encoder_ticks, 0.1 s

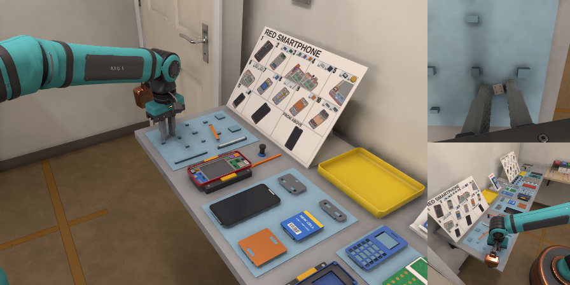R joints -17 5 104 0 71 -78, 664 181 12, 0 0 -100, -100 -7 0, 20. Camera 195 -589 594, 53 63 -57, 76 -65 0
1858,2103,3236,2048,2853,1166,20

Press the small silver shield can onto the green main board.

1858,2103,3235,2048,2854,1166,10
